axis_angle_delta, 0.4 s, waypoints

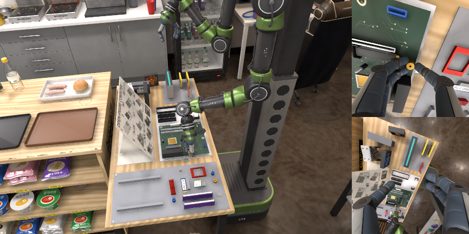R 392 -316 405, 0 0 -100, -91 -41 0, 65, tips 0 -42 145, 12 40 146, -12 40 146. L 359 224 32, 0 0 -100, -15 99 0, 11, tips 0 17 146, 12 -12 147, -12 -9 147. Base. Camera 487 1142 1068, -6 -75 -65, -99 11 -4

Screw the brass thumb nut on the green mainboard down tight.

right position: 0.0 0.0 0.0; gripper: 6.5; thumb: 0.0 0.0 0.0; index: 0.0 0.0 0.0; middle: 0.0 0.0 0.0
left position: -0.1 0.0 0.0; gripper: 0.0; thumb: 0.0 -1.4 -0.6; index: 0.0 1.2 -0.5; middle: 0.0 1.1 -0.5
base: 0.0 0.0 0.0
